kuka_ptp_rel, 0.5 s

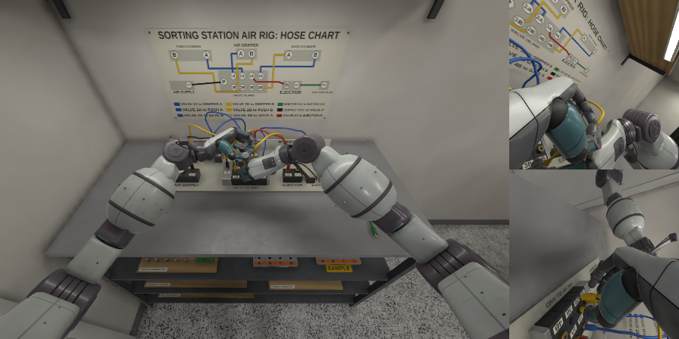R joints 44 34 -43 106 76 -58 -84, 653 6 119, 60 30 -74, -41 91 5, 35, tips 21 30 153, 34 85 154, 9 86 155. L joints 35 30 -28 98 110 -48 9, 638 -3 235, -33 -92 -20, -91 37 -21, 0, tips 24 -47 134, 28 -65 136, 9 -56 79. Torso joints 563. Base. Head 0 45. Camera 117 0 666, 71 0 -71, 0 -100 0

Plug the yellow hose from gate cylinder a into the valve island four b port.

R: PTP_REL {A1 0.25, A2 -0.43, A3 -0.16, A4 -0.84, A5 0.08, A6 0.05, A7 -0.44}
R: GRIP(34.9)
L: PTP_REL {A1 0.03, A2 -0.04, A3 0.01, A4 -0.12, A5 0.04, A6 -0.05, A7 -0.06}
